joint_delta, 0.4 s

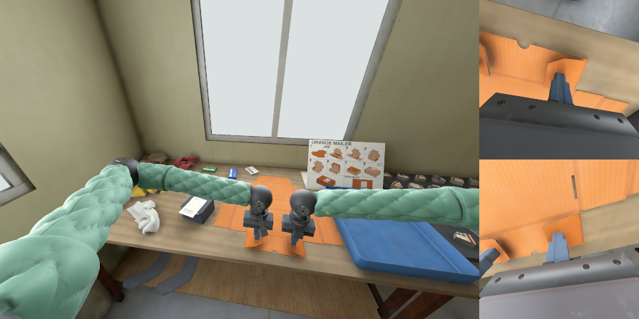R joints 91 38 -109 123 -100 75 -97, 598 -75 34, 0 0 -100, 5 -100 0, 0. L joints 80 40 -97 124 76 -84 92, 586 71 32, 0 0 -100, -12 99 0, 0. Torso joints 641. Base. Camera 152 24 628, 85 23 -48, 26 -96 0

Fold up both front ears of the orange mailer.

R556516533486579533431501 L556519536491579468442501 B500500500
